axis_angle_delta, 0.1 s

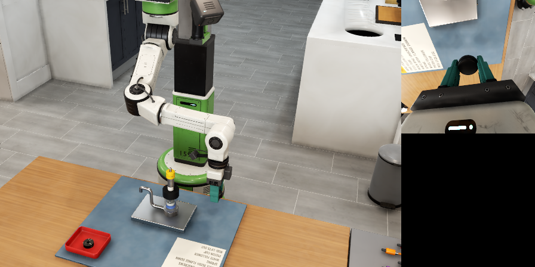R 785 389 129, 0 0 -100, -100 -4 0, 42. Base. Camera 1951 704 1078, -82 -27 -51, -32 95 2

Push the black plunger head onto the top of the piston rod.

position: 0.9 -3.7 4.1; rotation: -0.58 0.81 0.08 0.4; gripper: 3.2
base: 0.0 0.0 0.0
